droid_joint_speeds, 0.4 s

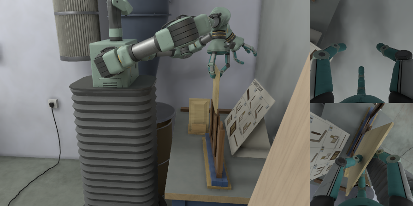R joints 113 25 -93 89 -129 140 10, 507 -161 373, -1 -22 -97, -100 1 1, 29, tips 0 -5 145, 26 17 147, -26 17 146. L joints 84 36 -55 78 75 -104 -49, 737 334 388, 71 19 -68, 17 89 42, 82, tips 0 49 147, 42 -25 147, -42 -25 147. Torso joints 368. Base. Camera 382 -1265 600, -13 94 -31, 99 13 -2

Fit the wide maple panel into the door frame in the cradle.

[-0.16, 0.04, 0.04, 0.11, -0.05, -0.10, 0.15, 0.90, 0.000, 0.000, 0.000, 0.000, 0.000, 0.000, 0.000, 0.000, 0.000, 0.00, 0.00, 0.00, 0.00, 0.00, 0.00, 0.00, 0.42, 0.000, 0.000, 0.000, 0.000, 0.000, 0.000, 0.000, 0.000, 0.000, 0.000, 0.000, 0.000, 0.000]
